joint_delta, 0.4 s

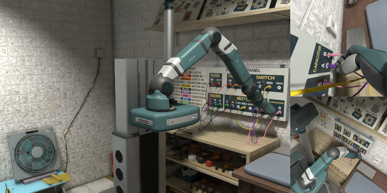R joints -71 43 99 -7 109, 262 658 161, -30 85 -42, 79 -2 -61, 0, tips 13 37 125, 16 56 126, 6 44 70. Torso joints 660. Base. Camera 899 -828 457, -75 65 -14, 66 75 -1

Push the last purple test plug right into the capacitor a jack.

R496517463516498500t504510497i502489496m500500499 B500500500
